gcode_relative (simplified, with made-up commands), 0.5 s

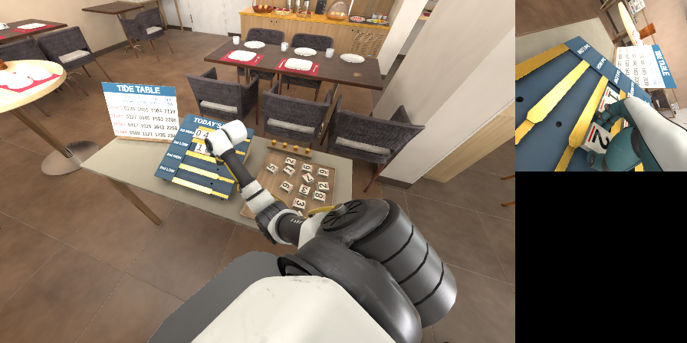R 584 -288 109, 18 -29 -94, 87 50 1, 35, tips 15 21 124, 24 71 125, 6 71 125, -10 43 56, -22 41 51. Base. Head -40 50. Camera 64 -52 674, 47 -41 -78, -64 -77 2

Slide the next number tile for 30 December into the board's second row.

G91 G1 X-7.7 Y4.9 Z26.8 A0.1 B0.2 C0.5 S51.1
M100 (thumb) -1.4 -20.0 2.2
M100 (index) 1.0 14.3 0.4
M100 (middle) 0.1 14.4 1.4
M100 (ring) 0.3 -3.4 2.8
M100 (little) -0.7 -1.2 4.5
M100 (base) 0.1 -0.3 0.0
